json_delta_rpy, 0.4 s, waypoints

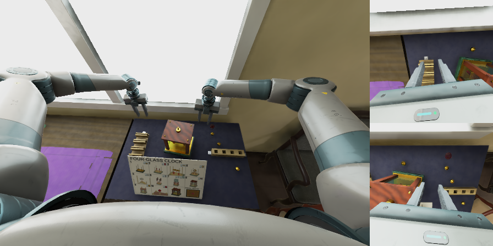R 599 -82 1007, 0 0 -100, -14 -99 0, 46. L 657 333 977, 0 0 -100, 11 -99 0, 46. Base. Camera 131 6 1636, 58 4 -81, 7 -100 0

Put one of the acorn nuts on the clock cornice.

{"right": {"position": {"x": 39.8, "y": -88.0, "z": -136.8}, "rotation": {"roll": -0.1, "pitch": -0.2, "yaw": 0.0}}, "left": {"rotation": {"roll": 0.0, "pitch": 0.0, "yaw": 0.2}}, "base": {"forward": 0.1, "left": 0.1, "turn_left": 0.0}}
